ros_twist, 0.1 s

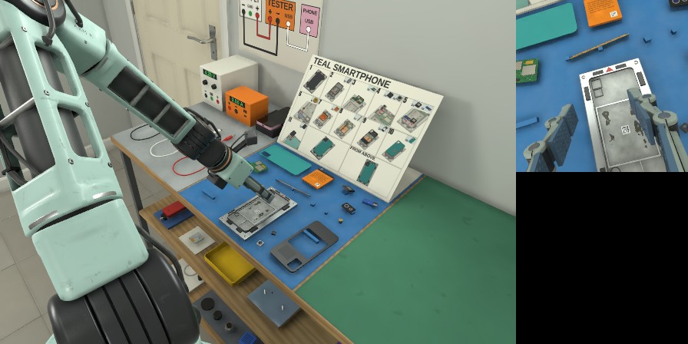R 561 17 63, 51 -32 -80, -53 -85 -1, 66. Base. Camera -120 -171 647, 77 21 -60, 26 -96 0

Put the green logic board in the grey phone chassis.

twist: {linear: {x: 0.201, y: 0.075, z: 0.044}, angular: {x: -0.08, y: -0.06, z: -0.28}}
gripper: {position: 0.065}
cmd_vel: {linear: {x: 0.000, y: 0.000}, angular: {z: 0.00}}
